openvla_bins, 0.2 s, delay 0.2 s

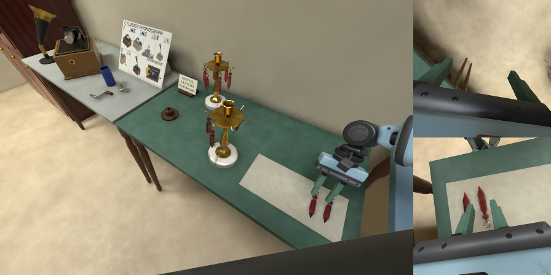R 355 176 538, -29 89 36, -84 -42 35, 31. L -460 54 296, 0 67 75, -99 11 -10, 110. Base. Camera 585, 0 -67 -75

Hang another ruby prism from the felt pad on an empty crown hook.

128 132 132 128 128 128 72 128 128 128 128 128 128 255 128 128 128
